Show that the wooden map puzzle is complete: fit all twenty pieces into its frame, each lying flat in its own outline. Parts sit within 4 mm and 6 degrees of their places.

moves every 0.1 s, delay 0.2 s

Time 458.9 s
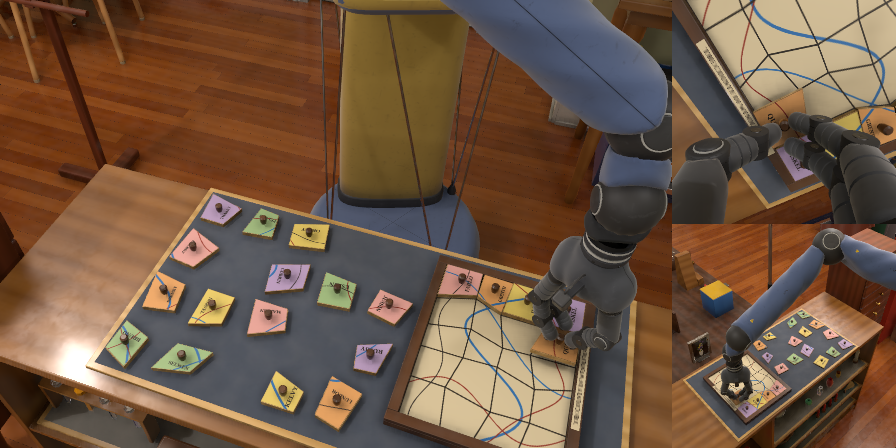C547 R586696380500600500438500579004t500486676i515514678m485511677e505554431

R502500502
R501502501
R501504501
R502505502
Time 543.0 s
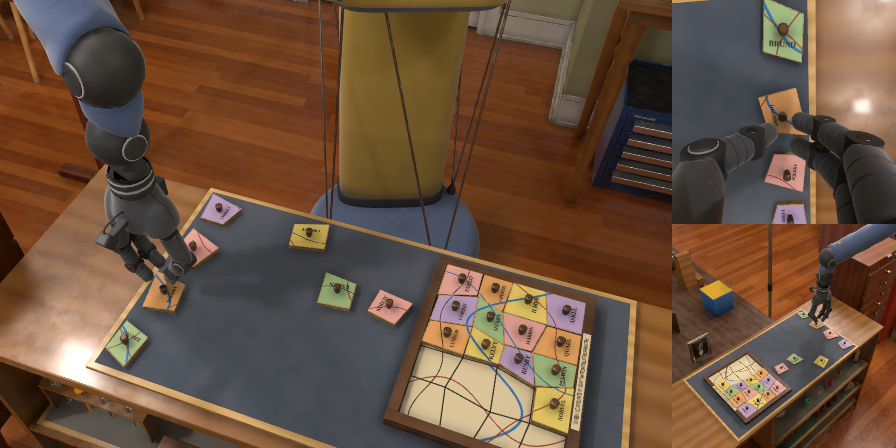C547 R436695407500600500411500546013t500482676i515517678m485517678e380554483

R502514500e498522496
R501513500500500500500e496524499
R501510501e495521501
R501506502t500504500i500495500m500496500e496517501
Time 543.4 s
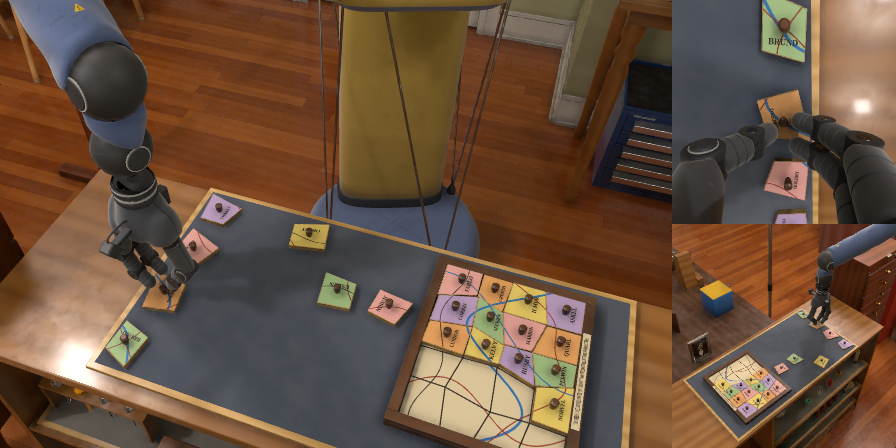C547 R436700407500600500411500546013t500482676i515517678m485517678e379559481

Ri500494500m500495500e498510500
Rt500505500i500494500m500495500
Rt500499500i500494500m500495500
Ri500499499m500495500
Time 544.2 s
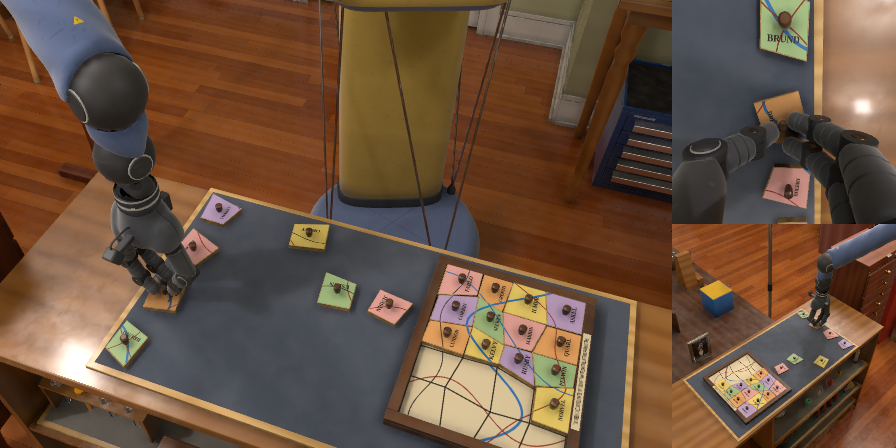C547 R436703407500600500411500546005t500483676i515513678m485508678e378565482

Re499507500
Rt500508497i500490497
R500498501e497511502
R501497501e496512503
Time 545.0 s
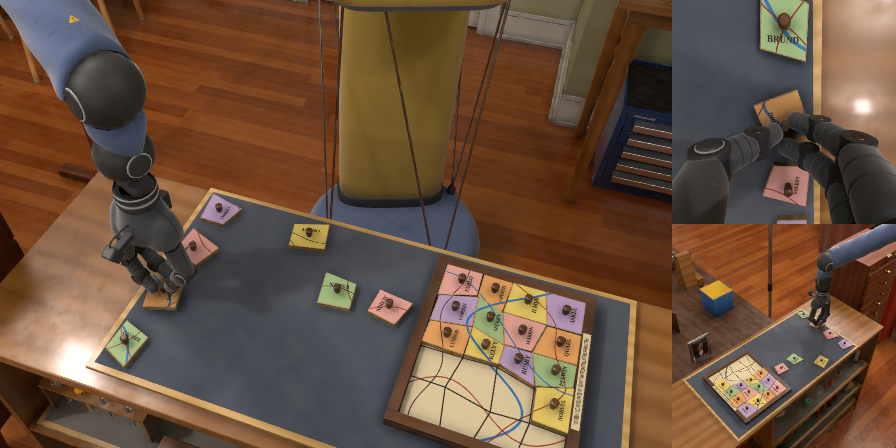C547 R436701407500600500411500546000t500487676i515513679m485504675e376569483

R529475491500502500500
R549484484500503500500e529491467
R562493480501503501500e540492456
R566496478500503501500
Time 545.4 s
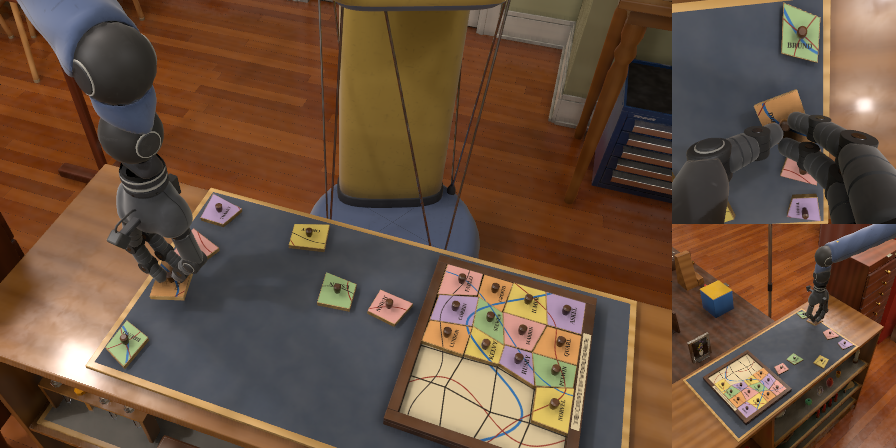C547 R444692404500600500412500548000t500487676i515513679m485504675e378565482

R567498478500503500500
R566498478500503499500
R564499480500502499500e548499462
R561499480499502500500e552494464
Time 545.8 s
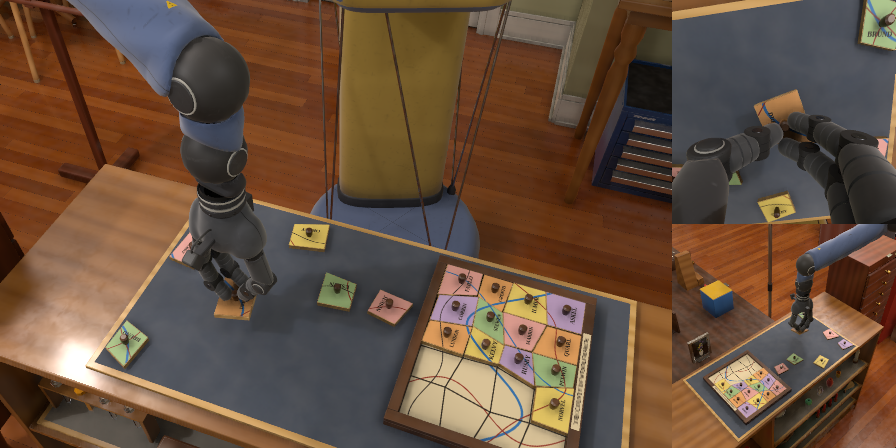C547 R471691394499600501414499552000t500487676i515513679m485504675e396563463

R563498479499503500500e552497467
R565499479499503500500e552506469
R566498479499503500500t500507497i500489495e554507471
R566499478499503500500e556509473
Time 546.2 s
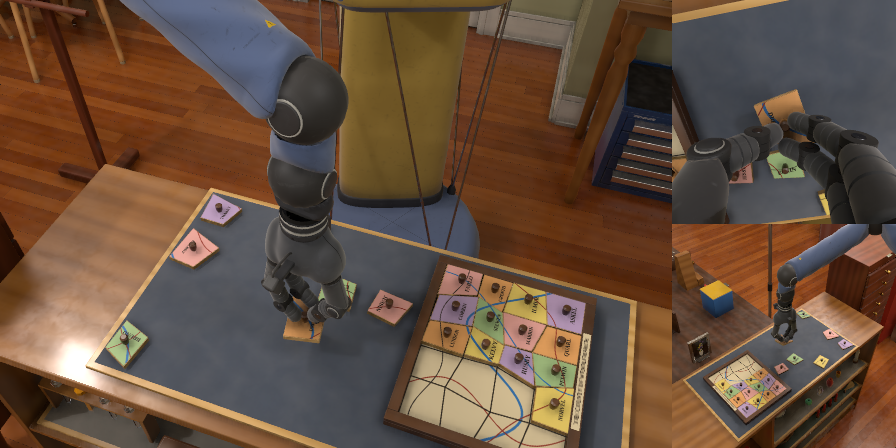C547 R497691385499600501417499555000t500487676i515513679m485504675e417561448

R567498478499503499500e560508475
R567499479500503499500
R567498478499503500500
R566498478499503500500
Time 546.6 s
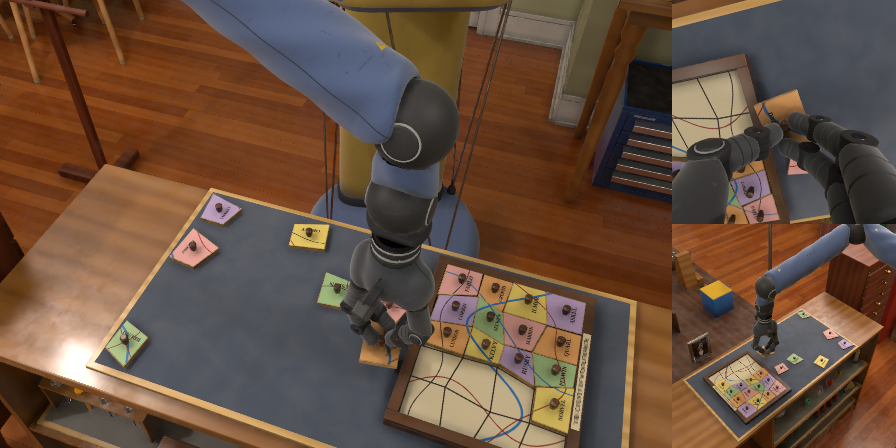C547 R524691375500600501419499559000t500487676i515513678m485504675e442563436

R563499479499503500500
R560500481499503500500
R551503484499503500500
R539507488499503500500
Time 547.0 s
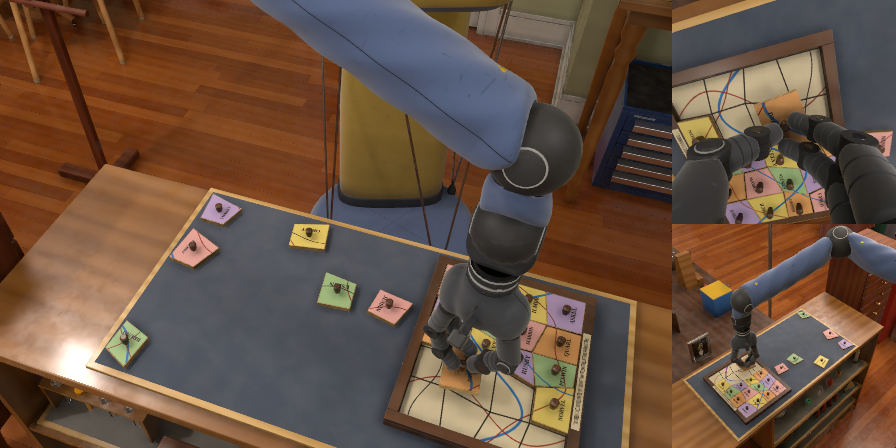C547 R551691365499600501422499562000t500487676i515513678m485504675e469567429

R522511493
R508510498498502499500
R501507501
hold
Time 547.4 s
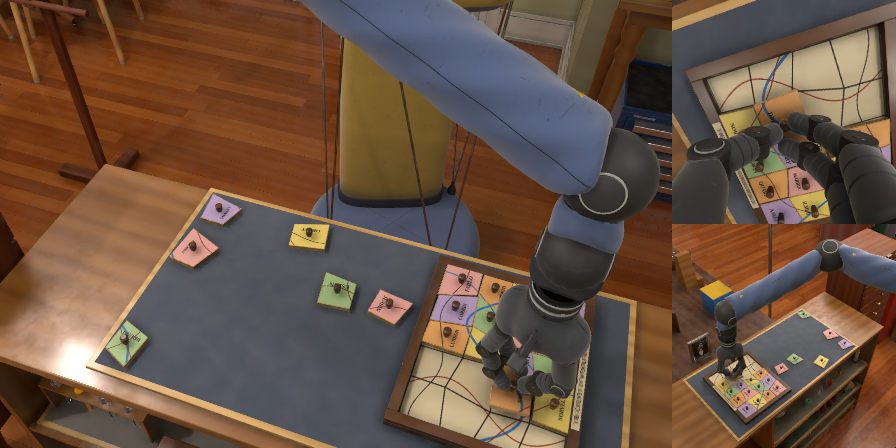C547 R565695360499600501424499565000t500487676i515513678m485504675e487572427

hold
hold
R503499502500504500500
R504500502500508500500
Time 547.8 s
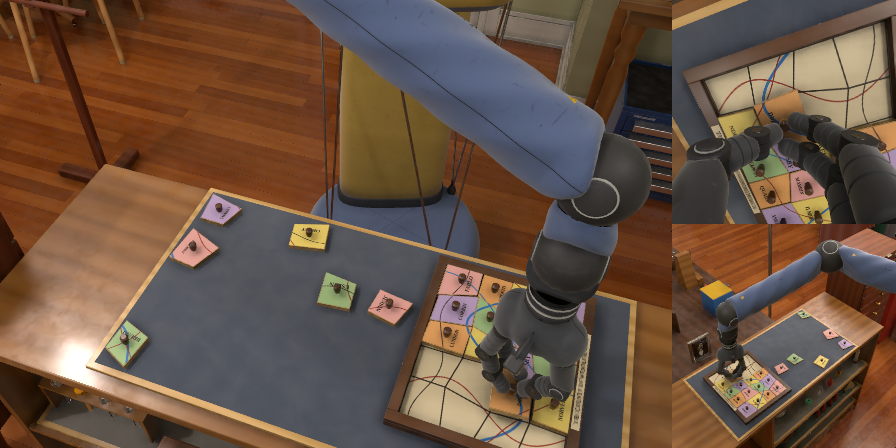C547 R565696360500600500425500566000t500487676i515513678m485504675e487574427

R503500502500507501500
R502501502
R501503501
R501505501500499500500
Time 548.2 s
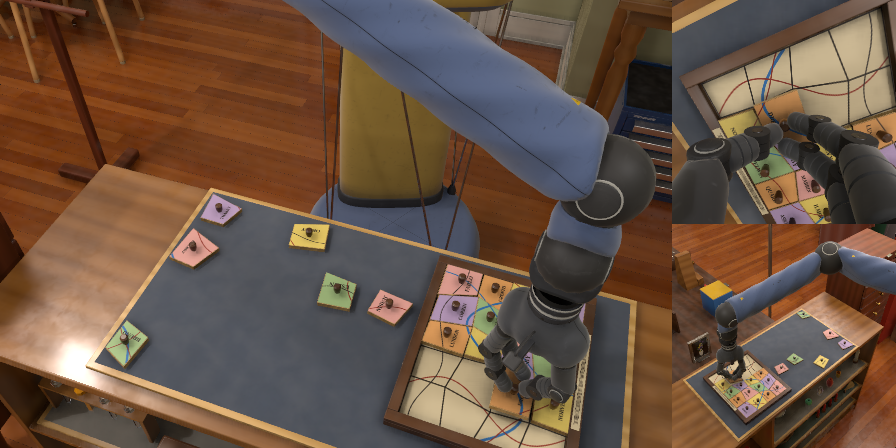C547 R566697361500600500430500571000t500487676i515513678m485504675e487575427

R502504502500495500500
R504502503500492500500
R503501503500493500500
R502501502t500505498i500491497
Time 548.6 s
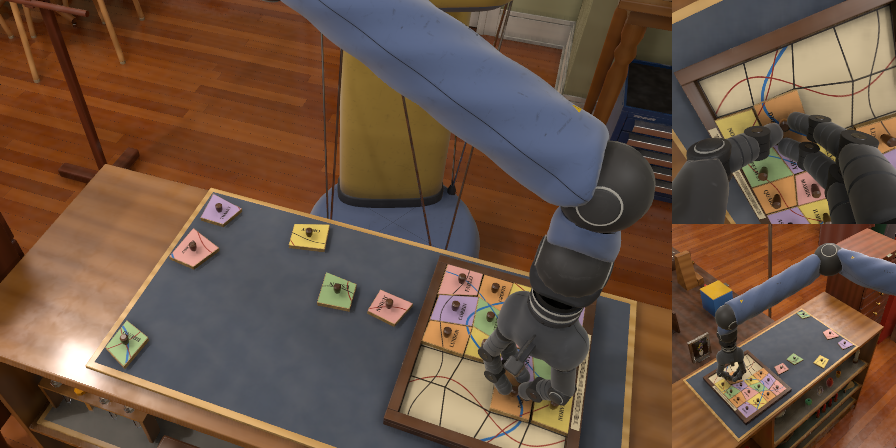C547 R567699361500600500427499568000t500487676i515513678m485504675e488576427

Rt500502499i500497499
Rt500499500i500501500m500501500
Rt500498500i500503500m500503500
Rt500497500i500504500m500504500
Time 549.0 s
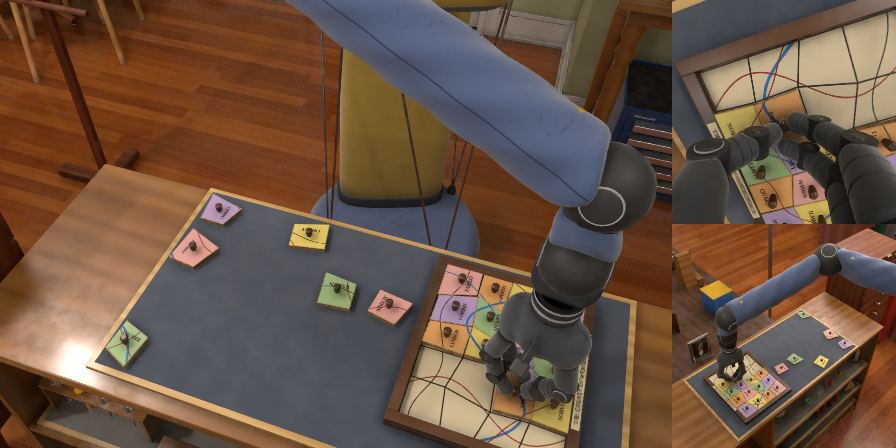C547 R567700361500600500424499565000t500486676i515513678m485504675e489576427

Rt500496500i500505500m500505500
Rt500493500i500506500m500510502
Rt500493500i500506500m500510502
Rt500493501
Rt500495501i500504501m500505502
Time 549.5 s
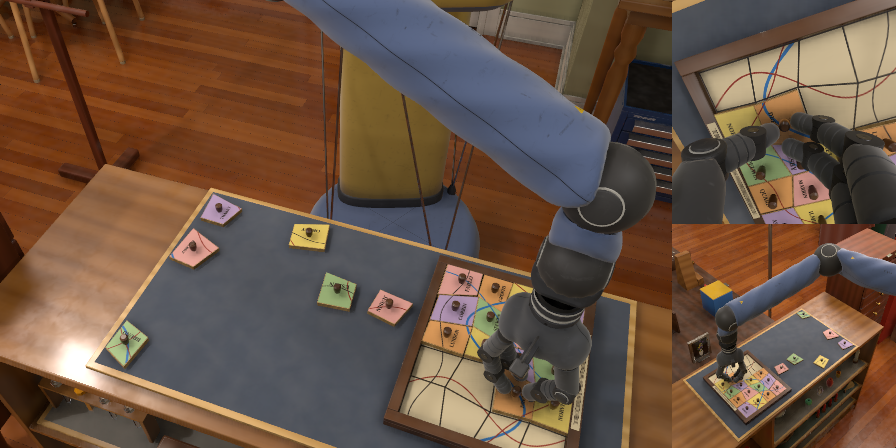C547 R567700361500600500424499565008t500483676i515517678m485510675e489576427

Rt500498501i500501500m500503501
R501494501t500501500i500498500m500500501e502498500
R499489502t500505499i500495499m500497499e500494500
R493482505500499500500t500508497i500493498m500494498e490488501
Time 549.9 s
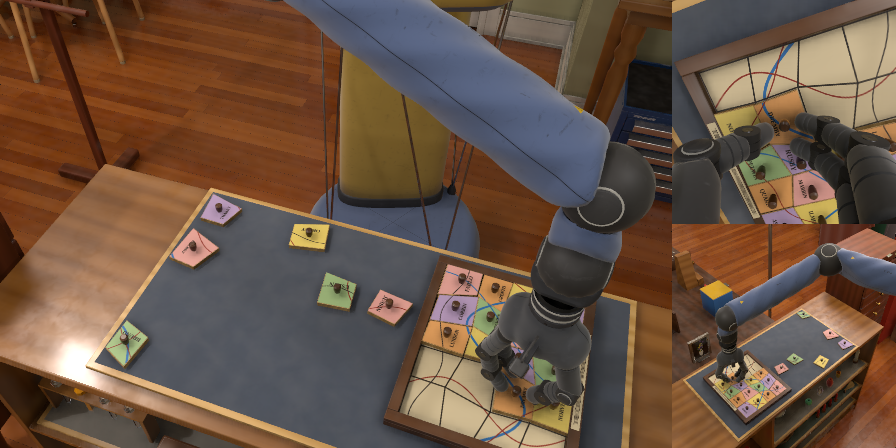C547 R567700361500600500424500565020t500477676i515521678m485518678e489576427

R484480511500498500500t500506499i500496499m500496499
R467486520500497500500t500498501i500501501m500501501
R453491526500495500500t500499501i500500501m500500501
R443497532500494500500t500498501i500501501m500503501
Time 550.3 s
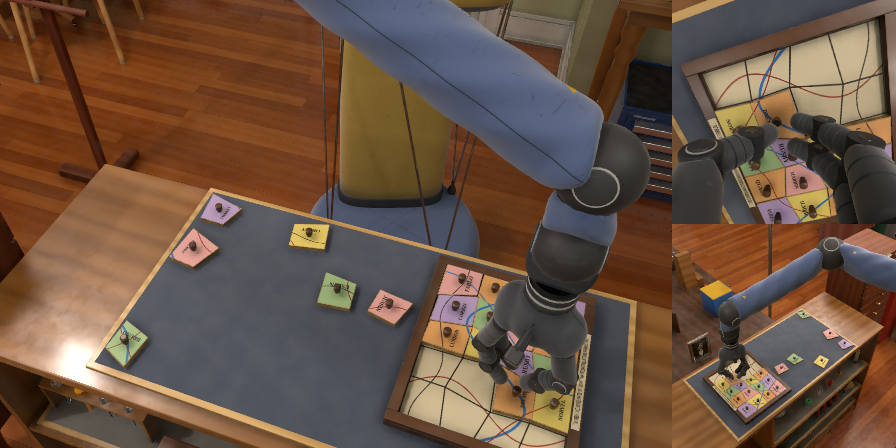C547 R564694363500600500423500564009t500484674i515515677m485514677e483571427

R441498534501494500500t500501500m500499500
R441498534501495500500t500500501m500502500
R441499534501495501500e442494517
R441499535501494501500e443493520
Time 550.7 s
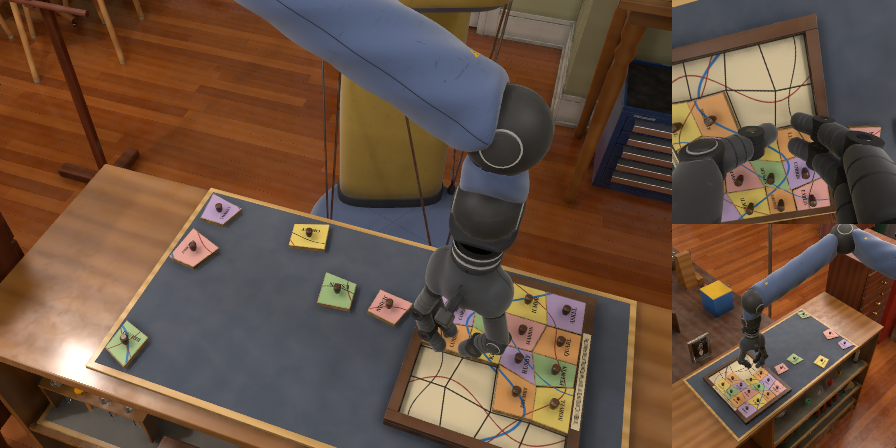C547 R542692375500600499418501558012t500482676i515516678m485516678e457566431

R441499534501494500500e443495523
R440499534501494500500e441497527
R439499534501495500500e445497529
R440499534501495501500
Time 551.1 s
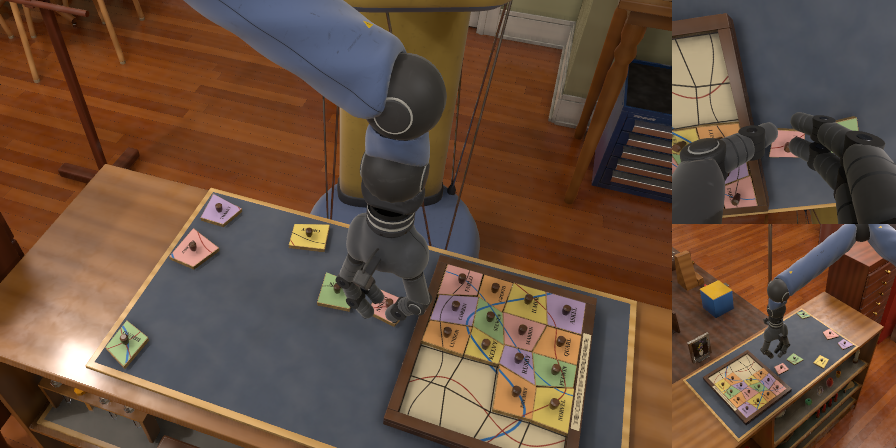C547 R517692389500600499414501551012t500482677i515516678m485517678e431562440

R441498534501494501500
R441499534501494501500
R441498534501495500500
R441498534501495500500e451501544
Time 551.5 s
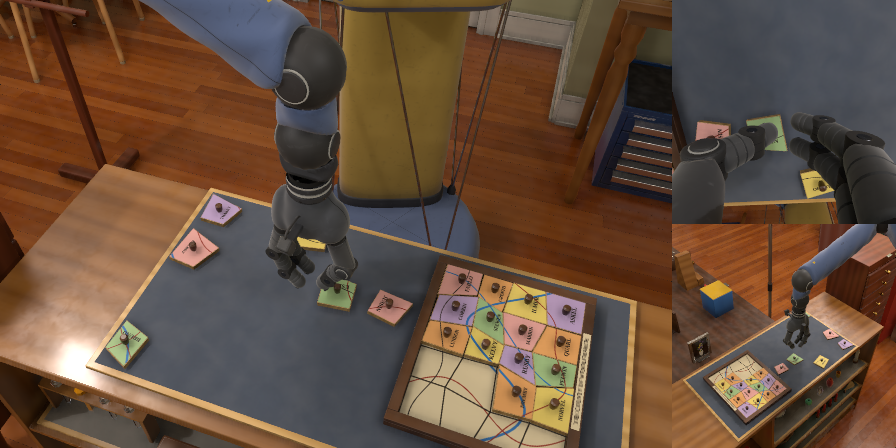C547 R492692404500600499410500544012t500482677i515516678m485517678e407561454

R441499534501494501500e453502546
R443498532501494501500e455504548
R447499531501495501500e460506547
R456501526500495501500e468507541
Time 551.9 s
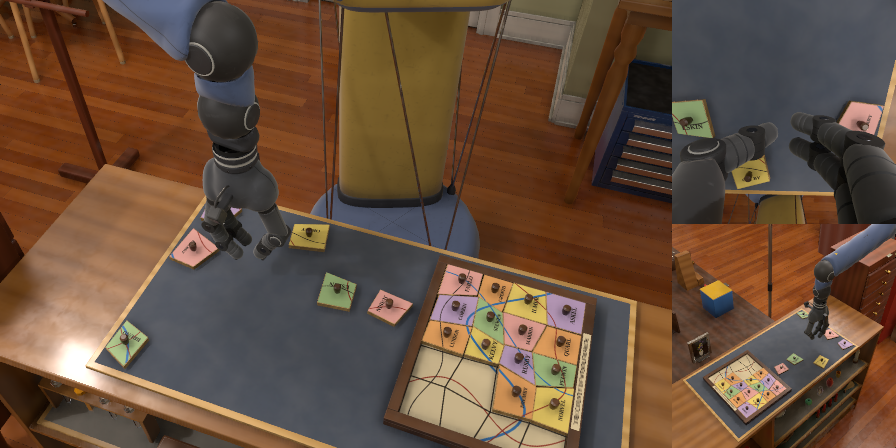C547 R466692418500600499407500536012t500482677i515516678m485517678e386561474

R467505520500495501500e476507532
R479506512501495500500
R489506507
R497504503500499501500
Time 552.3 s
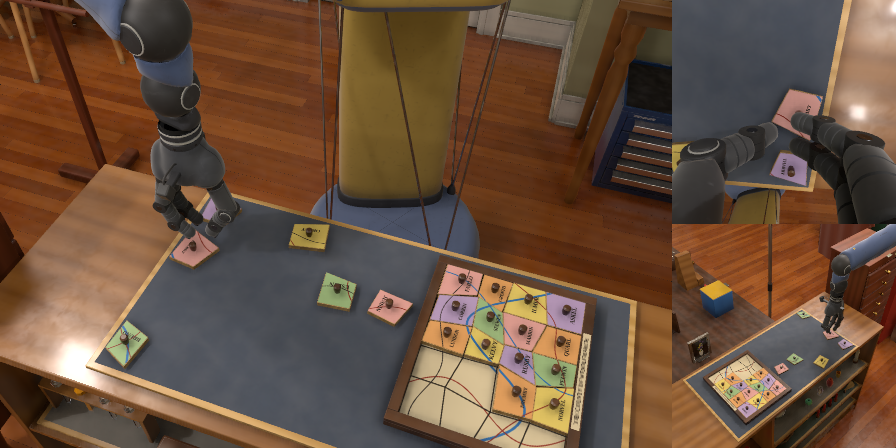C547 R447693429500600499404500529012t500482677i515516678m485517678e371564491

hold
hold
hold
R500504501
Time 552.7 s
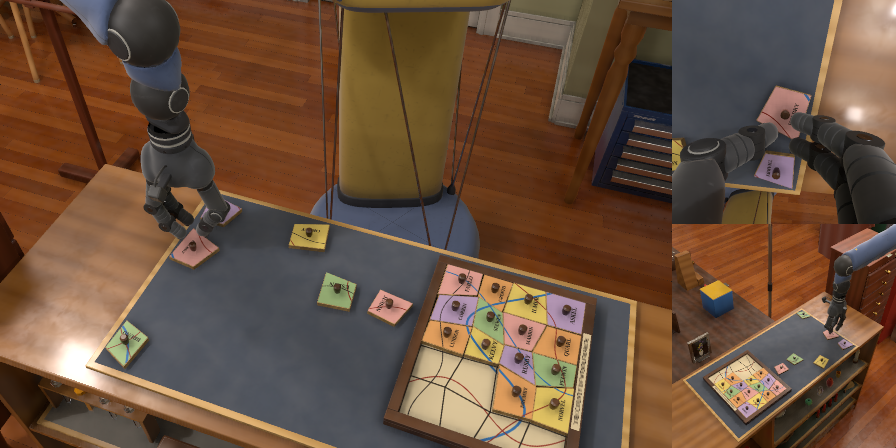C547 R444696430500600500404500526012t500482677i515516678m485517678e370565494

R500510500e498514500
R500514500e497520500
R500514500e498518500
R501510500500500500500
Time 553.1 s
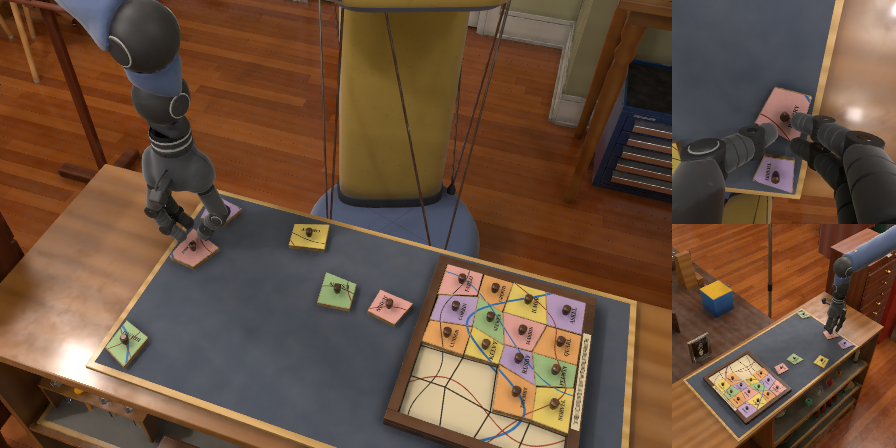C547 R444698430500600500404500526012t500482677i515516678m485517678e370567493

R501506502t500504500i500497500m500497500
Rt500505500i500496500m500496500
Rt500505500i500496500
R501499501t500505500i500501500m500496500
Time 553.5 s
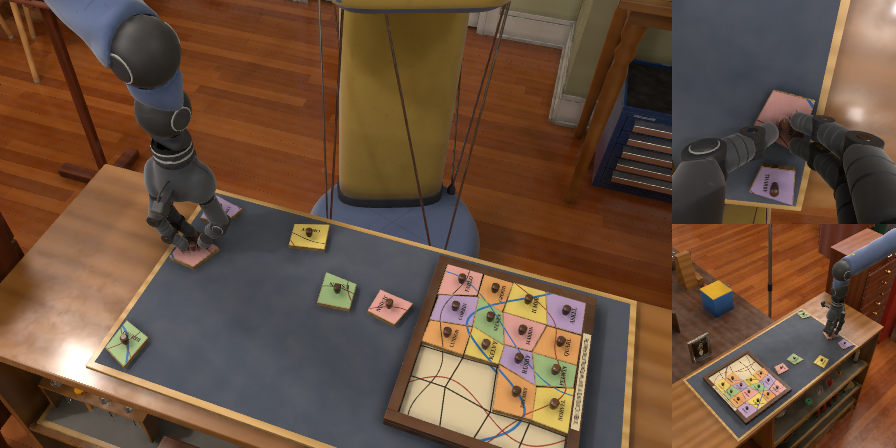C547 R444703430500600500404500526010t500483677i515516678m485516678e370571492

Rt500500499m500496500
Rt500499500i500501500m500496501
Rm500496500
Rt500500501m500501500
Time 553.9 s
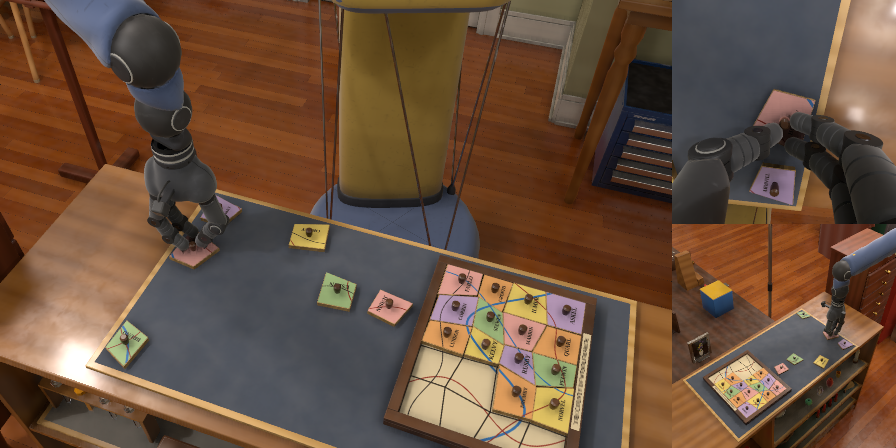C547 R444703430500600500404500526004t500487676i515516678m485511678e370571493

Rt500504499i500497499m500498499
Rt500507497i500494498m500496498
Rt500509496i500493497m500494497
R501498501i500493497
R501496501t500504499i500494499m500499500
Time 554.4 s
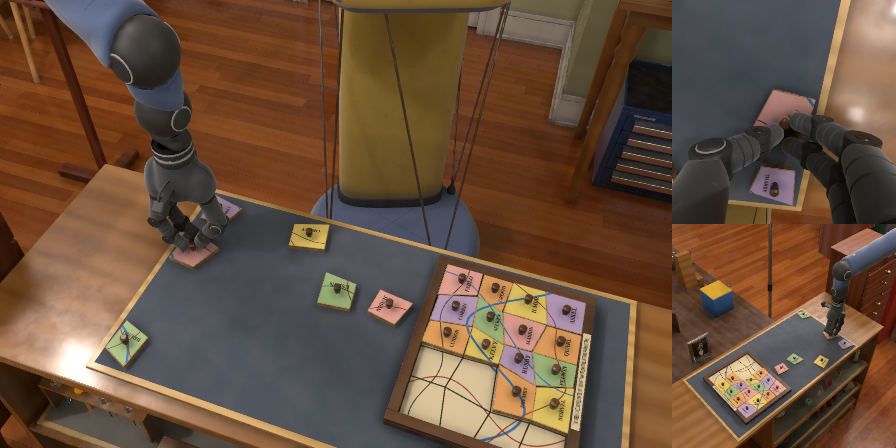C547 R444703430500600500404500526000t500489676i515515678m485508677e370571493

R501492501t500501500i500496499m500502501
R501487500500501500500
R504477499500507500500
R510471496500516500500i500495498
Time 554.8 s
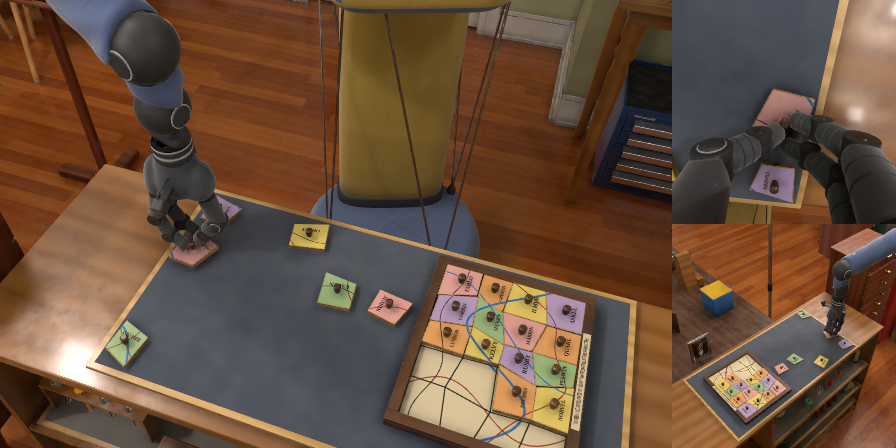C547 R444701430500600500404500526000t500489676i515515678m485506676e369571493

R526475486500527500500t500503499m500499500e513489481
R542484475500536500500t500504499i500494498m500498500e528491461
R554493467500540501500t500505498i500493497m500497499e538496449
R559498466500541501500t500506497i500492497m500497499e544501447
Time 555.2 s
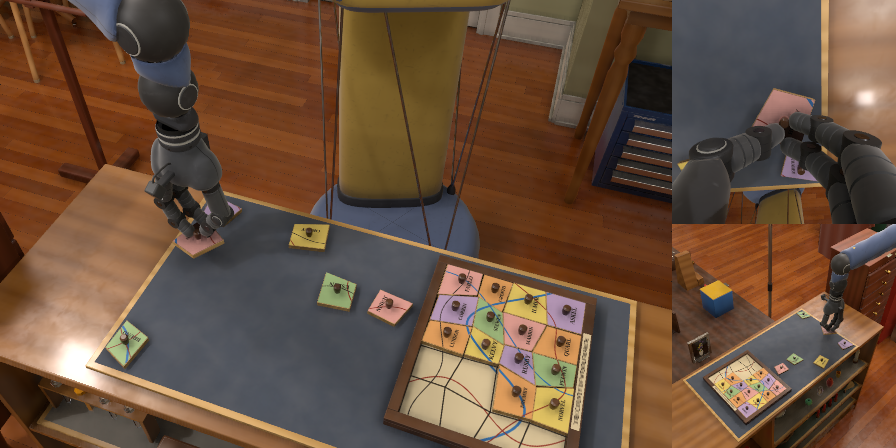C547 R451691426500600500415501553000t500489676i515515678m485507677e371568491

R561499465500541500500t500507497i500491497m500497499e547502449
R562498464500542500500
R563498464499543500500
R564498463499543500500m500498499
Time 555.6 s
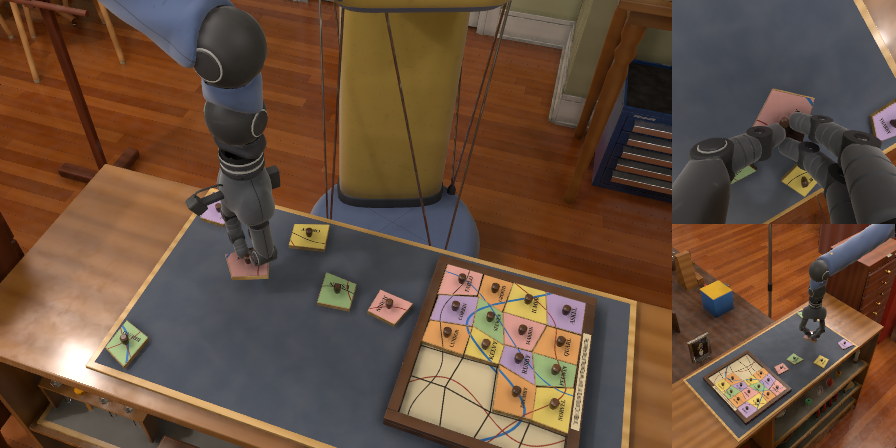C547 R475691410499600501459499591000t500490675i515514678m485504676e390566468

R564499463499543500500e555511460
R563498463499543500500e555511464
R563498463499543500500e557513467
R563498463499543500500e559513470
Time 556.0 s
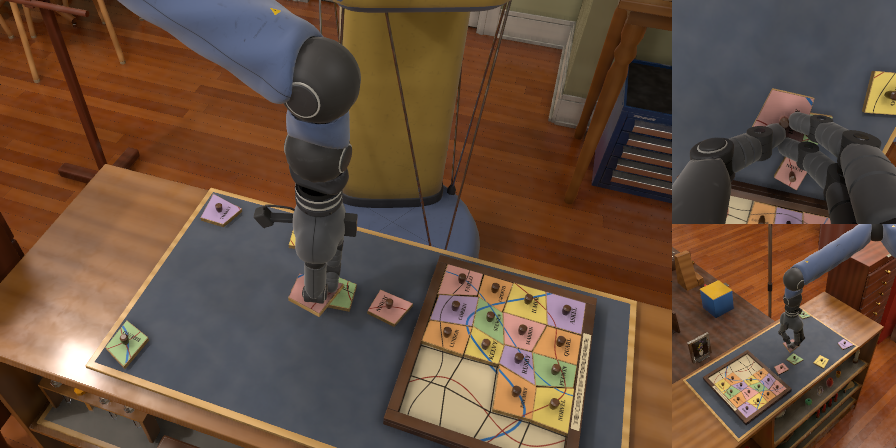C547 R501691394499600501521499598000t500490676i515514678m485504676e413569449

R562499464498542500500e563502473
R561499464498541500500e566501476
R558499466499541500500e568494480
R555500468499542500500e570489484
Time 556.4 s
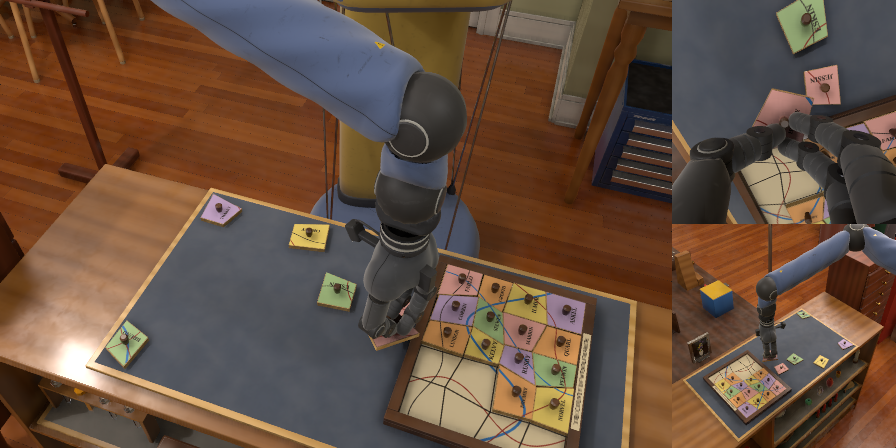C547 R527691378500600501574500568000t500490676i515514678m485504676e439573436

R546501472498542500500e557497489
R537505479498542500500e544512492
R521510488499536500500i500490496m500498499e529514495
R508511495499527500500e513508498
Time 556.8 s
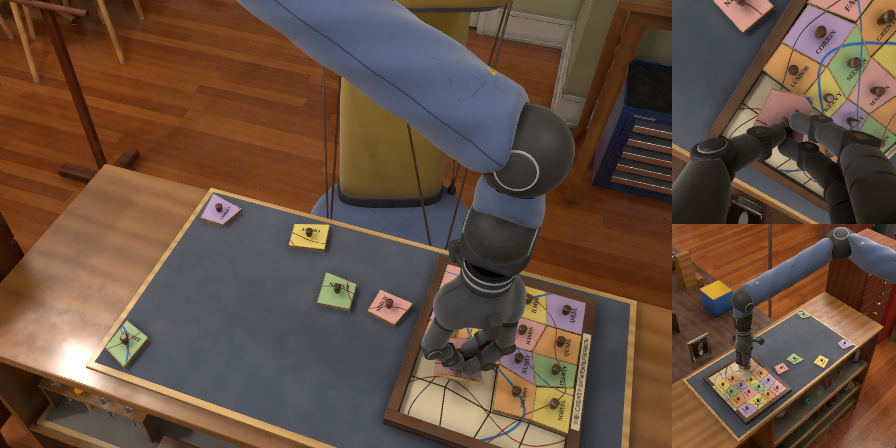C547 R548692365500600501599500513000t500490676i515514678m485504676e466569429

R500508499499515500500
R499502502499506500500
Rt500504499i500492497m500499500
R501499501t500501500i500494498m500502501
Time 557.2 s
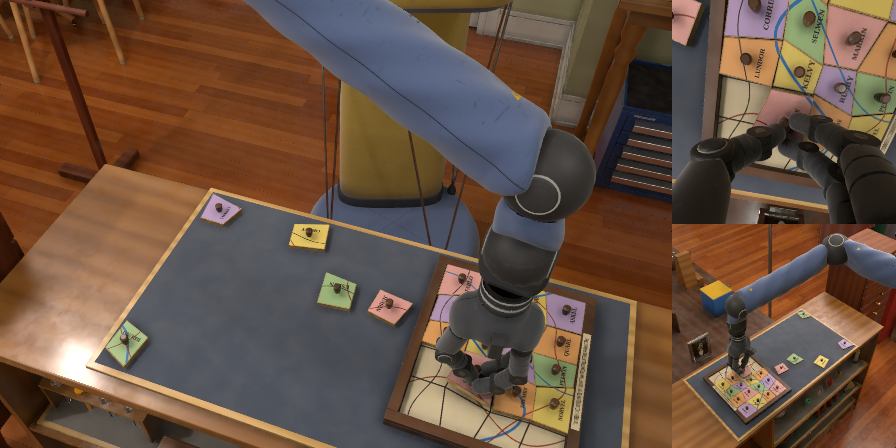C547 R552696363500600501598501480000t500490676i515514678m485504676e474573428

hold
R502499501499497500500i500495498
R502499501499494500500
R502499500500494500500
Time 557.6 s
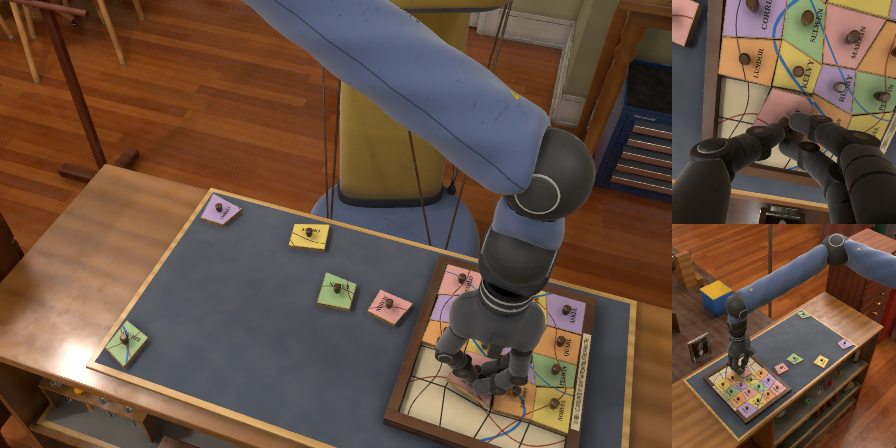C547 R552696363500600500598500480000t500489676i515514678m485505677e473573428

R501500500
R501503501
R501505502
R501505502
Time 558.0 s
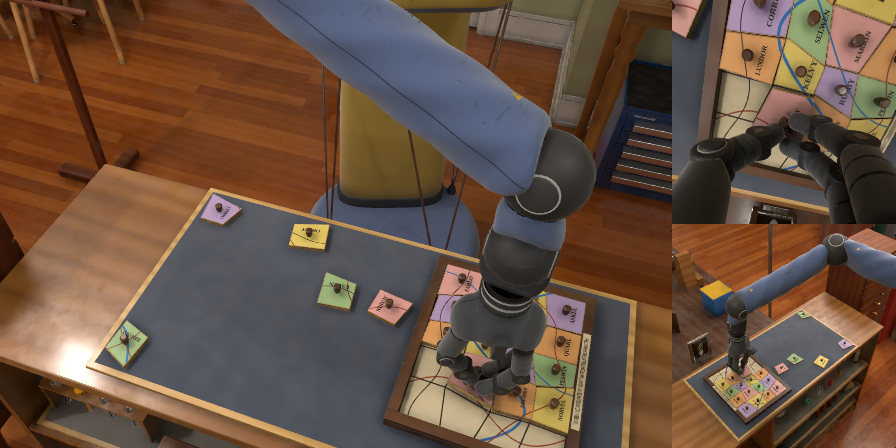C547 R552697362500600500599500486000t500489676i515514678m485506677e474573428

R502503503
R502501503
R502501502
Rt500501499i500498499
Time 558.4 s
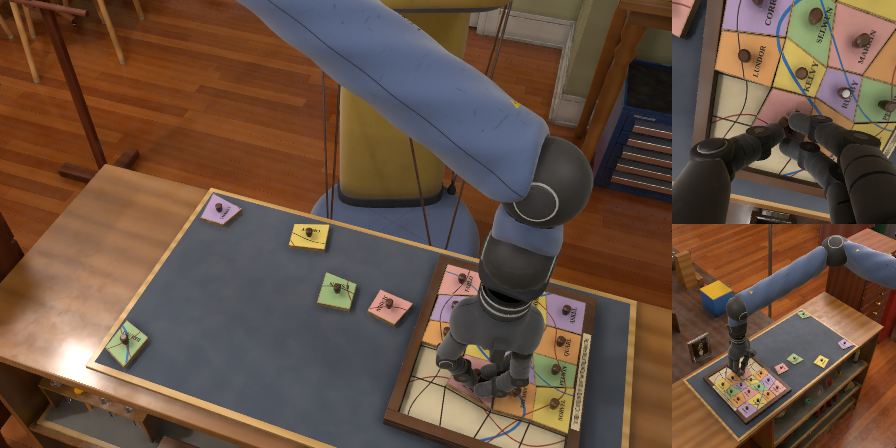C547 R553699363500600500599500486000t500489676i515514678m485506677e474575428

Rt500499500i500501500
Rt500498500i500502500m500502500
Rt500497500i500503500m500504500
Rt500496500i500504500m500505500
Rt500491500i500506500m500510501
